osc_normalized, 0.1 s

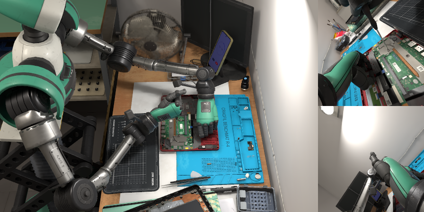R 472 21 219, 34 87 36, 89 -42 17, 0, tips 54 100 77, 23 46 56, 5 45 53, -12 42 46, -29 41 44. L 555 -10 10, 0 1 -100, 6 100 1, 1, tips 18 -35 106, 18 -58 108, 6 -43 74, -10 -40 66, -22 -39 60. Base. Camera 439 -1183 1246, -2 73 -68, 100 -3 -6

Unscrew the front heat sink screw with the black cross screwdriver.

[-0.025, 0.003, 0.000, 0.006, 0.010, 0.114, 1.00, 0.000, 0.000, 0.000, 0.000, 0.000, 0.000, 0.000, 0.000, 0.000, 0.000, 0.000, 0.000, 0.000, 0.000, 0.000, 0.000, 0.000, 0.000, 0.000, 0.000, 0.000, 0.94, 0.000, 0.000, 0.000, 0.000, -0.009, -0.004, 0.000, 0.000, 0.000, 0.000, 0.000, 0.000, 0.000, 0.000, 0.000, 0.000, 0.000, 0.000]
